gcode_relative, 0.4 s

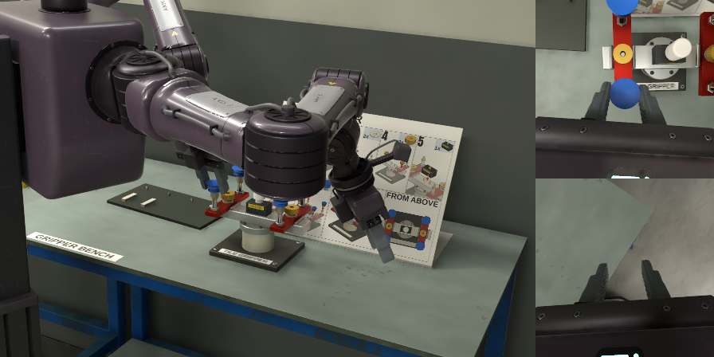R 394 -404 183, 37 -20 -91, -49 -87 0, 43. L 381 39 156, 38 12 -92, 30 -95 0, 35. Base. Camera -486 -1145 714, 61 71 -35, 77 -64 3

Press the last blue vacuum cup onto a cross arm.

T1 G91 G1 X-0.6 Y0.1 Z0.3
T2 G91 G1 X-0.3 Y0.1 Z1.6 A0.0 B0.0 C0.0 S52.5
